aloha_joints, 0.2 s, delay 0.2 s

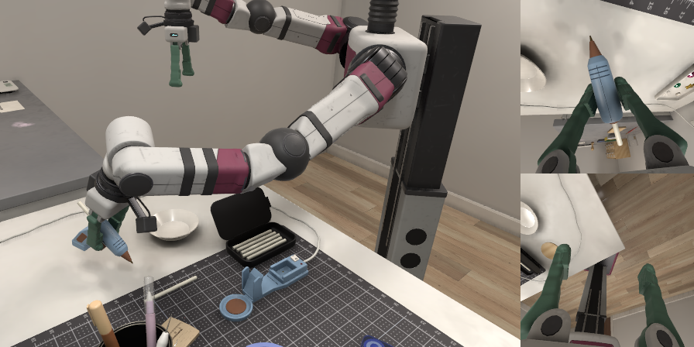R joints 103 0 20 -158 115 -152, 526 50 263, 0 0 -100, 0 -100 0, 100. L joints 43 57 41 -119 82 -46, 558 481 83, 40 -14 -91, 32 95 0, 22. Torso joints 737. Camera 235 1036 507, 8 -89 -45, -99 -10 3
[0.745, 1.002, 0.710, -2.068, 1.429, -0.806, 0.22, 1.795, -0.004, 0.350, -2.749, 2.012, -2.651, 1.00, 0.737]

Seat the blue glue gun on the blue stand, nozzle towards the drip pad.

[0.682, 1.046, 0.764, -1.978, 1.483, -0.961, 0.07, 1.791, -0.005, 0.360, -2.750, 2.018, -2.648, 1.00, 0.738]
